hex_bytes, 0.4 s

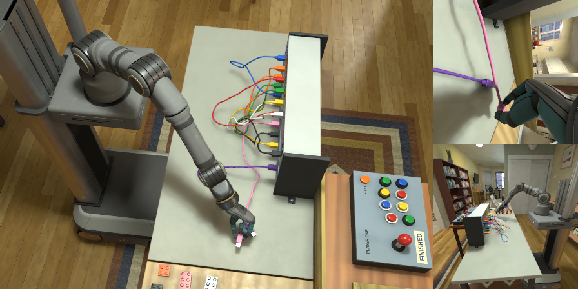R 73 1220 429, -13 83 -54, 97 0 -24, 4, tips 13 27 104, 13 50 105, 5 37 55. Base. Camera 1262, 0 86 52, 100 0 0

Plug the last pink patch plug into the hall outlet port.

7D276877F7767FD73CFFF8008008008008008008018017EE800800800
